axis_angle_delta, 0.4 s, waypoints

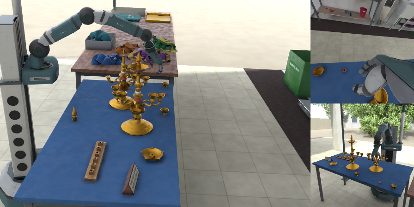R 753 -25 208, -3 48 -88, 60 -69 -40, 38, tips 15 21 124, 21 74 126, 4 73 125. Base. Camera 260 -2044 931, 22 88 -42, 97 -22 4

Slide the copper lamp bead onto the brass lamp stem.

position: 5.8 3.1 -8.8; rotation: -0.40 -0.26 0.88 39.6; gripper: 3.8; thumb: 0.0 0.0 0.0; index: 0.0 0.0 0.0; middle: 0.0 0.0 0.0
base: 0.0 0.0 0.0
